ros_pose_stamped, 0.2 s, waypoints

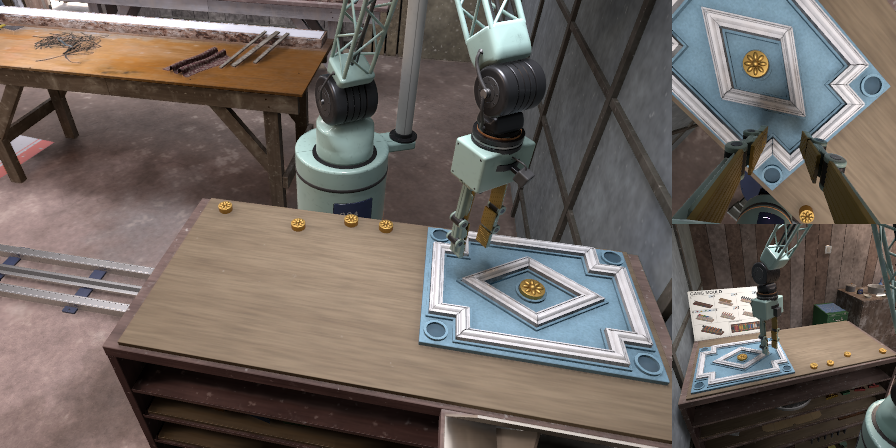R 603 109 101, -1 1 -100, 21 -98 -1, 58. Base. Camera 1277 -378 786, -74 21 -64, 26 96 1
pose: {position: {x: 0.6025, y: 0.1092, z: 0.1009}, orientation: {x: -0.994, y: -0.105, z: 0.005, w: 0.003}}
gripper: {position: 0.0579}
base: {forward: 0.0000, left: 0.0000, turn_left: 0.000}

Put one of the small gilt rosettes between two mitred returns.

pose: {position: {x: 0.5598, y: 0.0694, z: 0.1007}, orientation: {x: -0.996, y: -0.084, z: 0.022, w: -0.003}}
base: {forward: -0.0001, left: -0.0001, turn_left: 0.000}
